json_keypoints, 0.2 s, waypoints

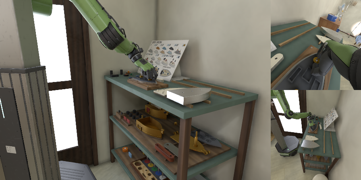R 324 -519 835, 22 -19 -96, -61 -79 1, 15, tips 16 25 107, 18 67 107, 6 44 68, -10 40 60. Base. Camera -694 -645 1050, 94 20 -26, 21 -98 -1
{"arm": {"points": [296.8, -496.7, 950.0, 334.5, -504.9, 835.0, 312.8, -532.9, 835.4], "thumb": [16.1, 24.6, 107.3], "index": [17.8, 66.6, 107.0], "middle": [6.5, 43.7, 68.2], "ring": [-10.3, 40.4, 59.9]}, "base": [0.0, 0.0, 0.000]}

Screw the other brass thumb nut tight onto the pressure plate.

{"arm": {"points": [290.9, -510.5, 949.5, 328.4, -500.5, 834.5, 322.4, -537.0, 835.3], "thumb": [15.5, 23.7, 106.9], "index": [17.5, 66.4, 106.8], "middle": [6.5, 43.7, 68.3], "ring": [-10.3, 40.3, 59.4]}, "base": [0.0, 0.0, 0.001]}
